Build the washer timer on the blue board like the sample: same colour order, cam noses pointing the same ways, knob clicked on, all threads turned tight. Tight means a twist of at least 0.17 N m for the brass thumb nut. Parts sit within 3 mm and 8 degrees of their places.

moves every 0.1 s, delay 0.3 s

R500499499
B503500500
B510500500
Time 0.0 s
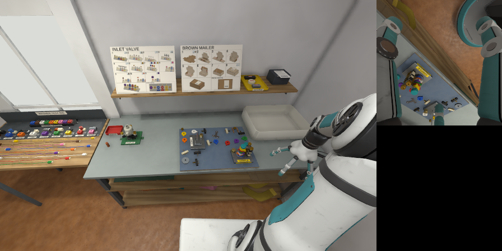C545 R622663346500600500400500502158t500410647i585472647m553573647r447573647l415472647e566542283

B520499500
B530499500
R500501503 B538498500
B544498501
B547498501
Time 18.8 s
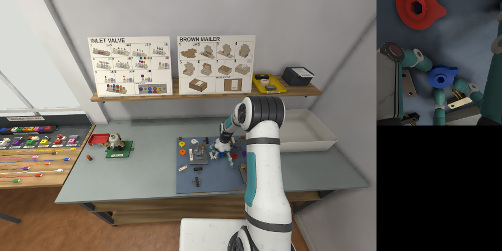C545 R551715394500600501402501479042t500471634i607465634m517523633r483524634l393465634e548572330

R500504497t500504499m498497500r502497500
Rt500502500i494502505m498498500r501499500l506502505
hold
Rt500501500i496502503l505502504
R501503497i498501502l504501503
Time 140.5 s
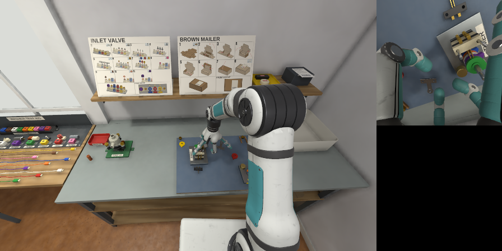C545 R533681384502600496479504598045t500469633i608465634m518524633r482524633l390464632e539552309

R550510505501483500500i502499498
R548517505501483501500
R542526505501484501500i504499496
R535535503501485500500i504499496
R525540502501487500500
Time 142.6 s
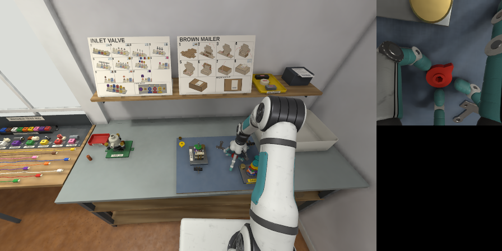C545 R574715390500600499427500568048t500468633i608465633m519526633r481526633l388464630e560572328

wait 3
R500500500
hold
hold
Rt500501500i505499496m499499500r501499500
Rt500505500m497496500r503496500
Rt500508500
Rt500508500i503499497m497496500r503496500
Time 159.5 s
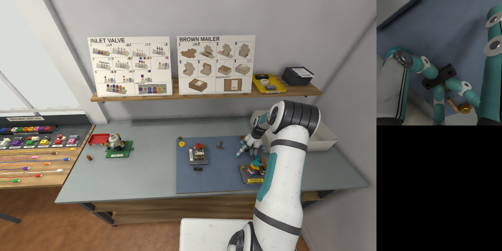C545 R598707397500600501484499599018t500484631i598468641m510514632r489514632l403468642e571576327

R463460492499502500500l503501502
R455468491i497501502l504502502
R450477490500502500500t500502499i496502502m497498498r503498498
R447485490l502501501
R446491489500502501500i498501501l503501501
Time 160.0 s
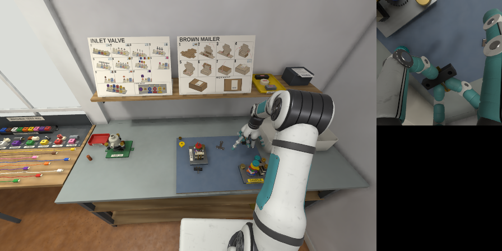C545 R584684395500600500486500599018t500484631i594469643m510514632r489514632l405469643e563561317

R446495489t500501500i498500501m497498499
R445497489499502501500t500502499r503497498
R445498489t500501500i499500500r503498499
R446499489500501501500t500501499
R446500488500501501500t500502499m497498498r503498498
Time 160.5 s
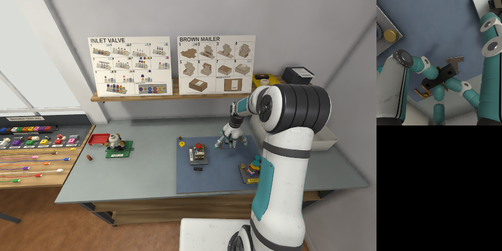C545 R555678389500600500489500599018t500484631i590471645m510514632r489514632l411471645e550552310

R447501488500502500500t500501499l499500500
R450502489
R460505491
R474508494500500501500
R486508497
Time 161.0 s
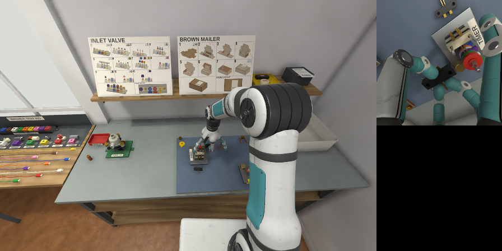C545 R526679384501600500493500600018t500484631i589471645m510513632r490514632l410471645e538550307

Ri501500500
R500500499500500501500
Rl499499499
hold
Rt500501500
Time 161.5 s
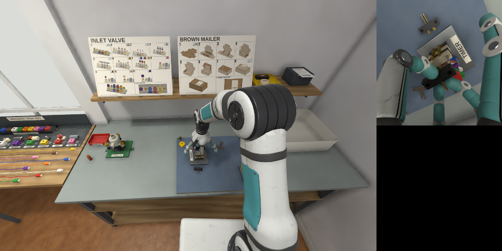C545 R515682382500600500493500600018t500484631i590471645m510513632r490513632l410471645e533552307

hold
R501502499499500501500
R501506500498500502500
R501508500
R501507499
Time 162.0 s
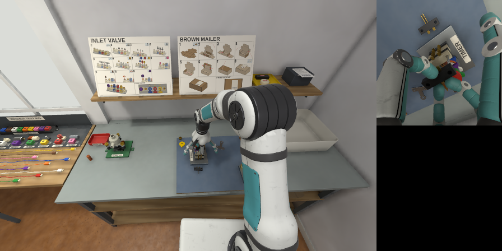C545 R515682382499600499493501600018t500483631i590471645m510513632r490513632l409470644e533552308

R500504498r503499498
hold
R501499499
hold
hold
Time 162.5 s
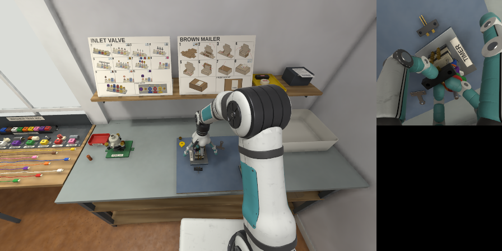C545 R515686382498600498493502600018t500483631i590471645m510513632r490513632l409470644e533553310

hold
R501507499
R501514499
R501516499
R501513499
R501507499
hold
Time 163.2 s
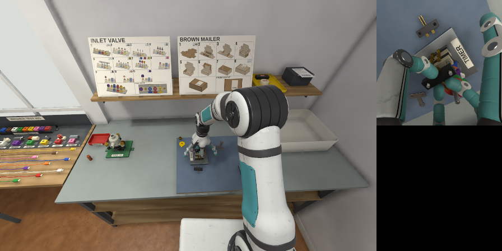C545 R515689382498600498493502600018t500483631i590471645m510513632r490513632l409470644e532555312

hold
R501499499
Rm496499497
Rm498499499r501499499
R501498499t500500501m500500501r501500500
Rt500499500m501500500r500501500
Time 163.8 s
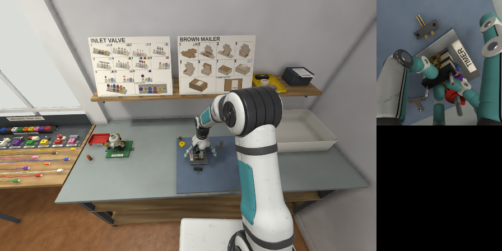C545 R515693382498600498493502600018t500483631i590471645m510513632r490513632l409470644e532557314

R501498499m501501500r499501500
R501491499t500498500
R501480499t500498500i503499499m501503500r498502500l497499499
R496470504500503500500t500494500i512496493m503505500r497505500l489496493
R487464515500509500500t500491500i513496492m505508500r495508500l487496492
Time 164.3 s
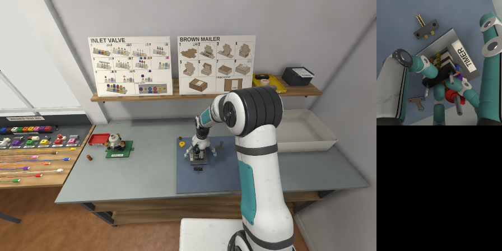C545 R515691382498600498493502600020t500482632i590471645m511514632r489514632l409470644e532556313

R477469527500515500500t500489500i512496492m507509500r494509500l487496491
R470482535500519500500t500491501i511497492m506508501r495508501l490497493
R467493538500522499500i509497492l492498494
R467499539500524499500i507498494r498503501l494498495
R469507537501524500500t500499501l496499496
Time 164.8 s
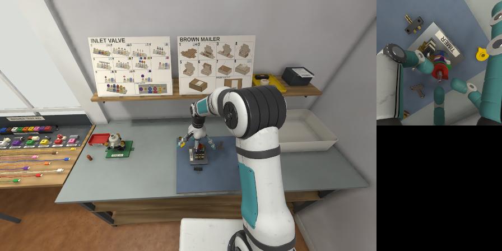C545 R506677393498600498513502599043t500470632i606466636m517524632r483524632l394465635e529556313

R471516534501525500500
R476527527501525499500
R484539519501524499500
R492547510502522500500
R498549503502519500500
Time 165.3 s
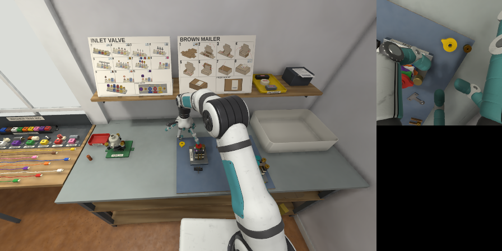C545 R490681410500600499552502586049t500468633i612464630m519526633r481526633l388464630e522570324

R501542499501514500500
R501532499501509501500
R501519500501505501500
hold
R501500499
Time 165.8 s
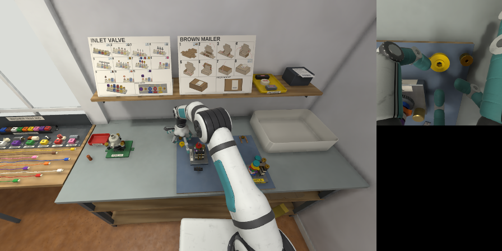C545 R487707414500600500578500562049t500468633i612464630m519526633r481526633l388464629e517588334

hold
hold
R502506499500501500500
R502513498
R502515498500501500500
R501511499
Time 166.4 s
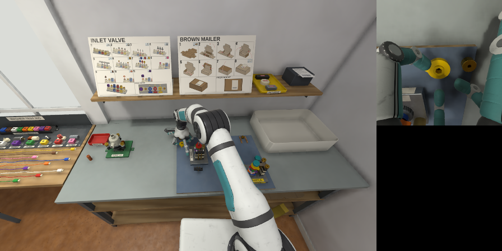C545 R487709415500600500579500561049t500468633i612464630m519526633r481526633l388464629e517590335

R501506499
hold
hold
Rt500503500m498497500r502497500
Rt500507500m497496500r503496500
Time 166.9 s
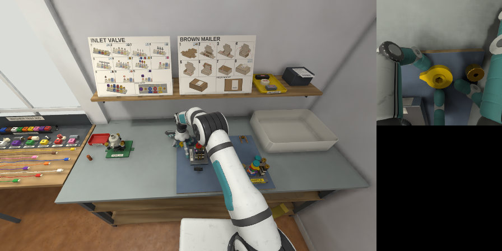C545 R487715415500600500580500560049t500468633i612464630m519526633r481526633l388464629e516593336

Rt500509499
Rm497496499r503495499
Rm497496500r503495500
Rm499499499r500499499
Rt500504498i499500501m499498498r501499498l501500501
Rt500506496i496501504m498497497r502497497l503501503
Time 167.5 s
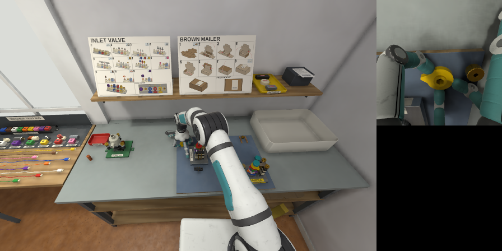C545 R487715415500600500580500560038t500475633i612464630m517523633r484523633l388464629e516593336

R501496499i493502506l505502505
R501491499t500505497i493502506l506502505
R501483499500501500500i494502505l506502505
R501477499500502500500t500504498i494502505l506502505
R501469498500506500500i495502504l506502504
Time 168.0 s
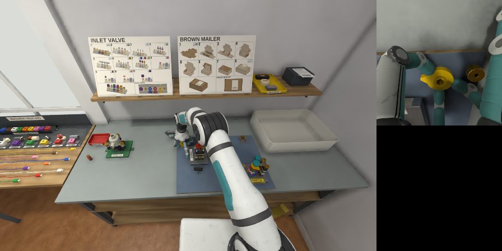C545 R487714414500600500580500560036t500477632i608465634m516522632r484522632l391465632e516593336

R501458498500512500500l506502504
R502450498500518500500r503497498l507502504
R504449496500522500500i499500501l507502504
R512454491500524500500l507502504
R522462484500525500500l506502503
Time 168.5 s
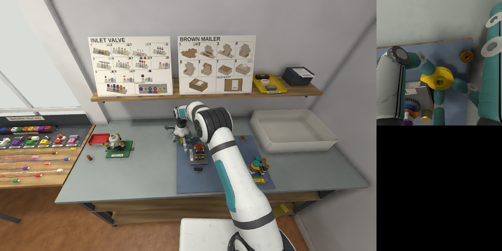C545 R487698414500600500587500548036t500477632i601467639m516522632r484522632l400468639e518581331

R531473477500525500500l505502503
R537485472500524500500
R539495470499522500500
R539501471499520500500
R533505476500515500500
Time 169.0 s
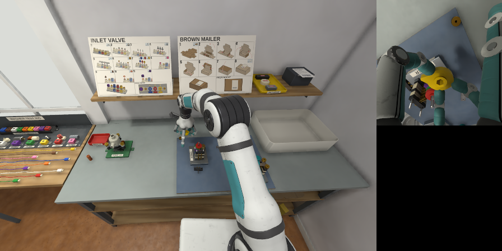C545 R496679408500600501600500509036t500477632i600467640m516522632r485522632l408470643e524567323

R523508483500509500500
R512508491499505499500
R505504496
hold
hold
